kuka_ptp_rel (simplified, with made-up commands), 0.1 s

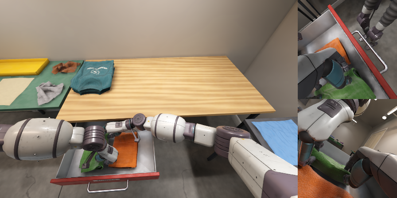R joints 60 19 -86 84 -54 23 94, 503 268 750, -2 58 -82, -4 82 58, 14, tips 23 42 152, 30 77 155, 7 74 154. L joints 80 60 -111 127 -131 63 172, 355 260 752, -3 57 -82, -5 82 57, 15, tips 21 -41 153, 30 -76 154, 6 -77 154. Torso joints 525. Base. Head 0 49. Camera 159 0 1498, 66 0 -75, 0 -100 0

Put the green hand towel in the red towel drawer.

R: PTP_REL {A1 0.13, A2 0.30, A3 -0.07, A4 0.39, A5 -0.06, A6 -0.10, A7 0.11}
R: GRIP(26.0)
R: SET_thumb({thumb_x -0.2, thumb_y 1.7, thumb_z -0.5})
R: SET_middle({middle_x 0.9, middle_y -1.8, middle_z -0.1})
L: PTP_REL {A1 -1.07, A2 -0.02, A3 1.48, A4 0.18, A5 -0.10, A6 0.79, A7 -0.16}
L: GRIP(26.7)
L: SET_index({index_x -0.2, index_y 1.0, index_z 0.2})
L: SET_middle({middle_x 0.0, middle_y 1.4, middle_z 0.1})
